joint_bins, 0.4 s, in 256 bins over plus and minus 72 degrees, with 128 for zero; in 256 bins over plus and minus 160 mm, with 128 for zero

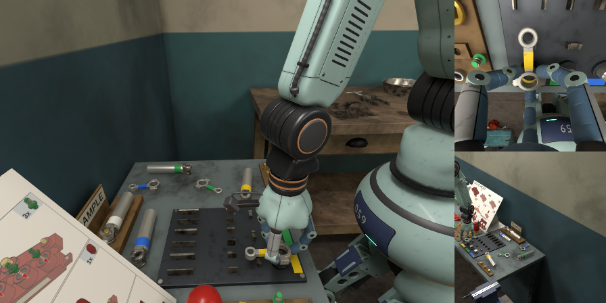R joints -18 21 133 -6 20 143, 314 110 50, -1 0 -100, -50 -87 0, 28, tips 0 -21 145, 16 8 146, -24 14 146. Torso joints 278. Base. Camera 422 414 432, -3 -88 -48, -100 4 -1

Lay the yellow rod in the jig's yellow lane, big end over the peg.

128 132 128 127 124 128 24 128 128 128 128 128 128 128 128 128 128 128 128 128
